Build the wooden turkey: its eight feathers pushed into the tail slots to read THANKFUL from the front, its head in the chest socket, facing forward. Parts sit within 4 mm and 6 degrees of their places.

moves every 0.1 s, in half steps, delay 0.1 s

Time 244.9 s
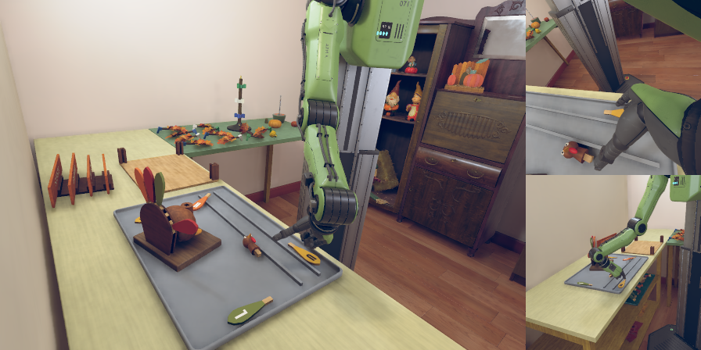C522 R527606413437570534573538557072t515488623i515606624m507543574r490540566e540537445

hold
R498514507
R495526514
R495530514
R498526507
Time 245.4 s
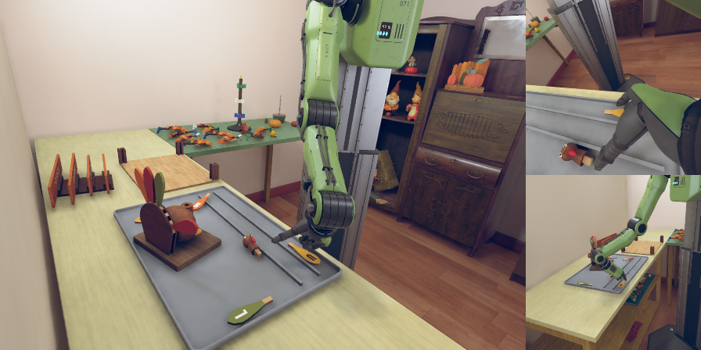C522 R527611415437570534573538557072t515488623i515606624m507543574r490540566e539537445

R500518503
R500512500
R499508498
R498504497
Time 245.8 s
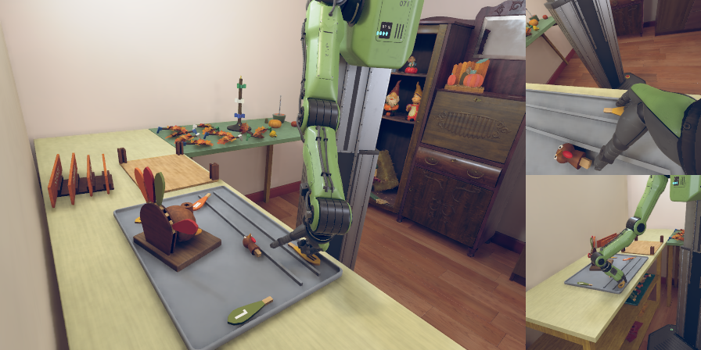C522 R526614416437570534573538557072t515488623i515606624m507543574r490540566e540536443

R494502495
R490500493
R490500493501500502500
R491502494
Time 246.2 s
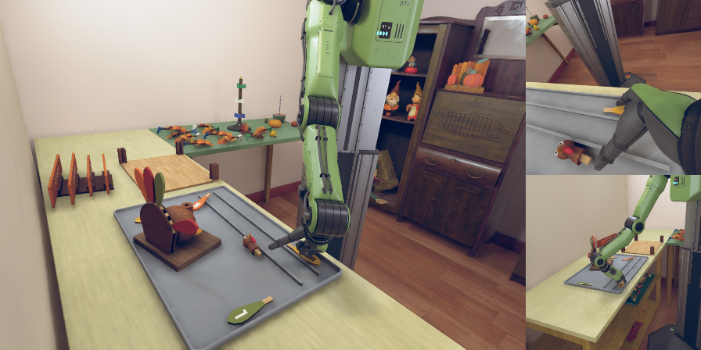C522 R525614414437570534573537557072t515488623i515607623m507543574r490540566e539534440

R494500495i499498500
R495500496
hold
Ri499499501
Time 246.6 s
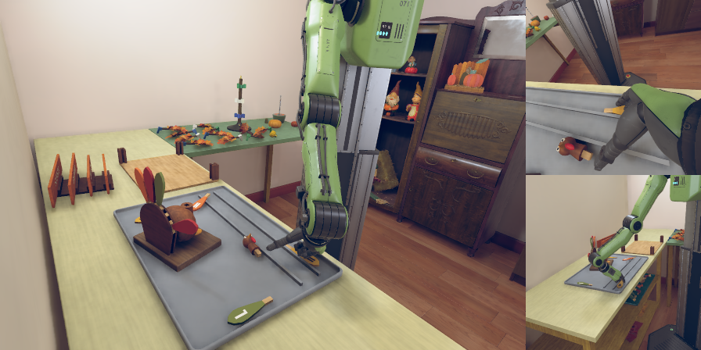C522 R524614414437570535573537557072t515488623i515606623m507543574r490540566e539533438

hold
hold
hold
hold
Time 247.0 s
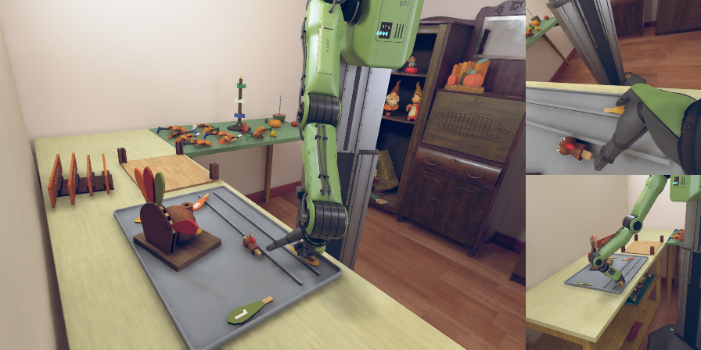C522 R524614414437570535573537557072t515488623i515605624m507543574r490540566e539533438

R497500500
R496500498i499499500
R496498498
R496494498
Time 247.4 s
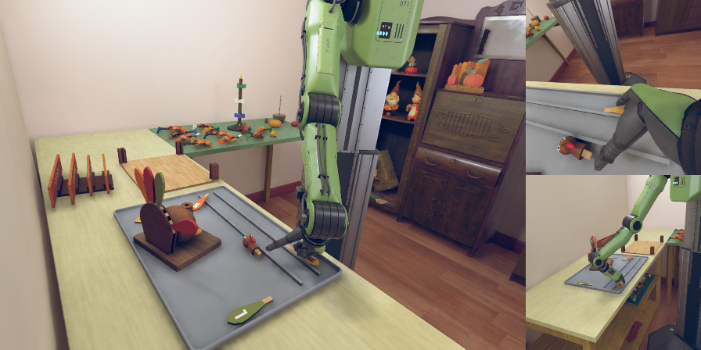C522 R524614413437570535573537557072t515488623i515606623m507543574r490540566e538532438

R497492500
R497492500i500496501
R497494500501502502500i500494501
R496494498i500494502
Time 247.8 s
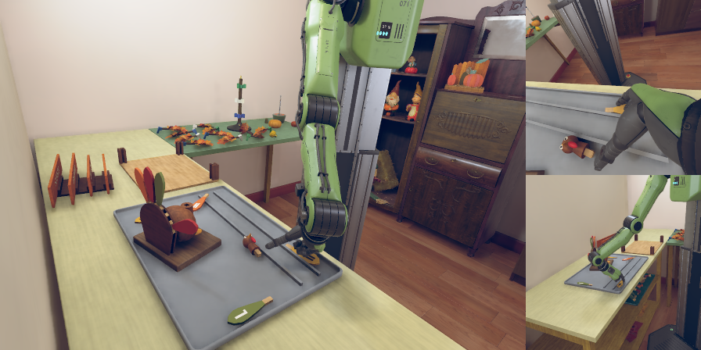C522 R523612413437569535573538557072t515488623i515605623m507543574r490540566e538533439

R495494496i500493502
R495494496i499492502
Ri499491502
Ri499491502
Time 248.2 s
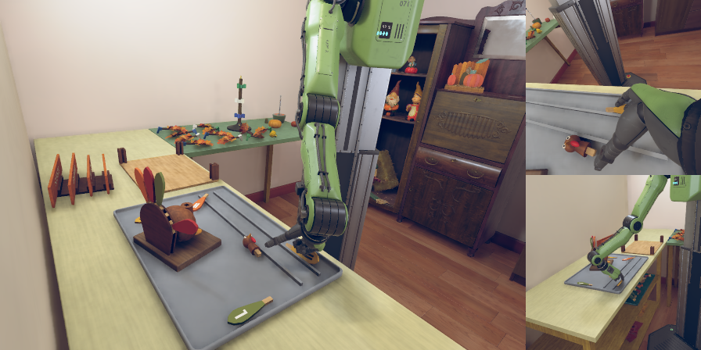C522 R523611413437569536573538557070t515488623i516601624m507543574r490540566e538533439

Ri499492502
Ri499493502
Ri498495501
hold
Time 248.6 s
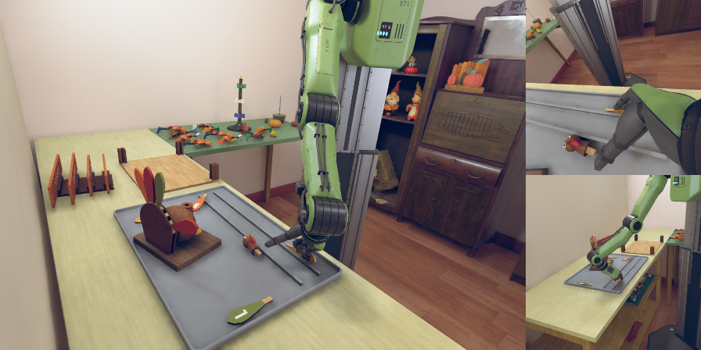C522 R523611412437569536573537557066t515488623i516593627m507543574r490540566e538533438

Ri498500500
Ri498502499
Ri498503499
Ri498504499
Ri498504499
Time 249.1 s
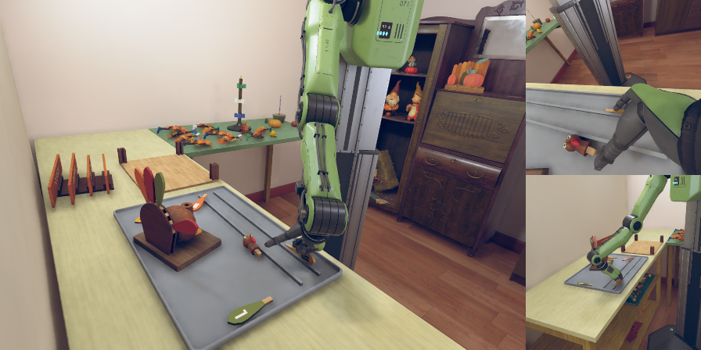C522 R523611413437569536573537557066t515488623i516593627m507543574r490540566e538533438

Ri498504499
Ri498504499
Ri498504499
Ri498504499
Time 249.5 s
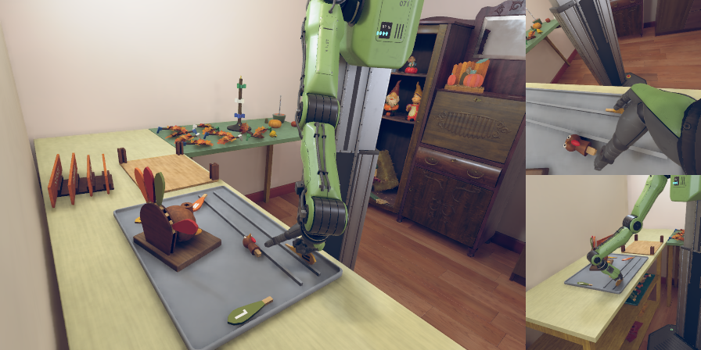C522 R523610413437569536573537557066t515488623i516595626m507543574r490540566e538533438

hold
Ri497503499
hold
hold
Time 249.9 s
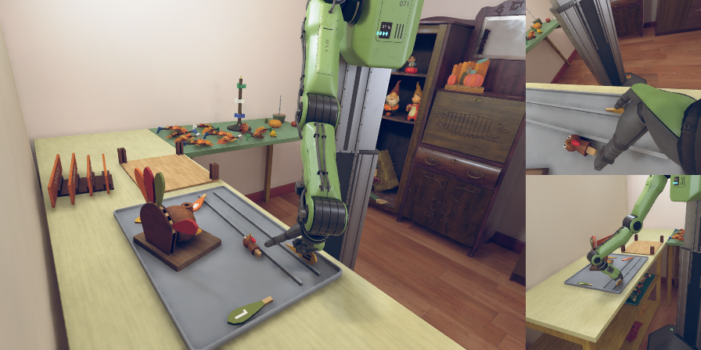C522 R523611413437569536573537557068t515488623i516598626m507543574r490540566e538533438

hold
hold
hold
hold
hold
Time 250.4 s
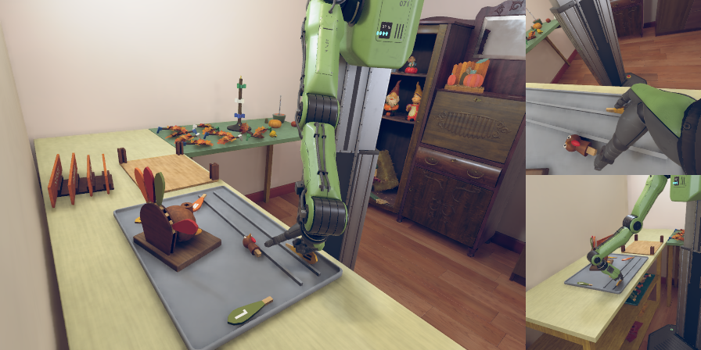C522 R523611413437569536573537557068t515488623i515599625m507543574r490540566e538533438

hold
hold
Ri498500500
Ri498499500
hold
